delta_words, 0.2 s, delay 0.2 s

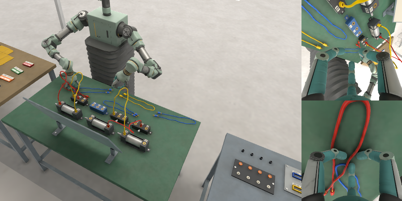R -591 1235 1329, 0 100 0, 68 0 74, 27, tips 0 -22 133, 19 11 132, -18 11 132. L -194 994 1113, -54 84 7, -53 -27 -80, 40, tips 0 29 147, 24 -14 147, -24 -14 146. Base. Camera 1234, 4 71 70, 100 -6 0

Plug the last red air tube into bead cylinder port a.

R down 6 tipaway 0 close 12t500507500i494497500m506497500 L right 0 open 1t500500500i500500500m500500500 B500500500
